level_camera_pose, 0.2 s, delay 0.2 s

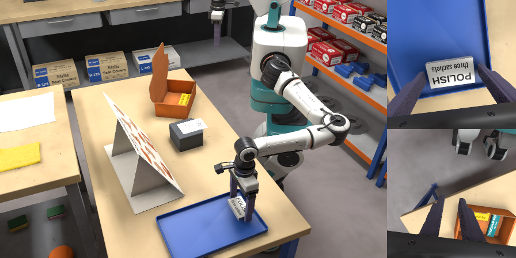R 108 718 1659, 0 100 0, -18 0 -98, 28. L 153 968 838, 0 100 0, -34 0 94, 105. Base. Camera 1790, -1 60 80, 100 1 0
R527680665500600500482500402028 L538742459500600500466500594105 B500500500

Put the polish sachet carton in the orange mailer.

L538743459500600500466500594105
